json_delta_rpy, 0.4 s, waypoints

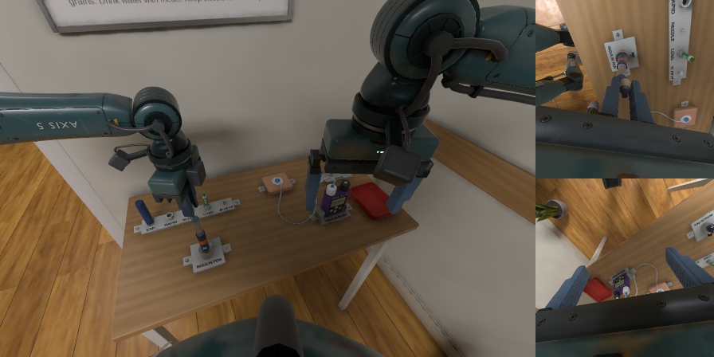R 334 -113 301, 0 0 -100, 0 100 0, 110. L 413 174 187, 0 0 -100, 100 -5 0, 15. Base. Camera 113 3 545, 74 2 -67, 3 -100 0

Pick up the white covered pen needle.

{"right": {"position": {"x": 0.1, "y": 0.0, "z": 0.1}}, "left": {"position": {"x": -5.4, "y": -4.0, "z": -0.5}, "rotation": {"roll": -0.5, "pitch": 0.1, "yaw": 4.7}, "grip": 0.09}, "base": {"forward": -0.1, "left": 0.1, "turn_left": 0.0}}
